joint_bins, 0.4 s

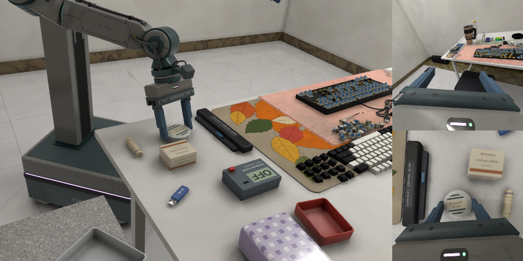R joints 1 33 81 23 -66 -149, 511 -549 767, 29 -19 -94, -55 -83 0, 66. L joints 8 8 96 32 -34 139, 696 246 974, 93 -23 -29, -32 -90 -29, 110. Torso joints 866. Camera 706 -1292 1241, -16 84 -52, 97 24 8

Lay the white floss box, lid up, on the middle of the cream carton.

126 135 140 133 118 133 142 128 128 128 128 128 128 255 128
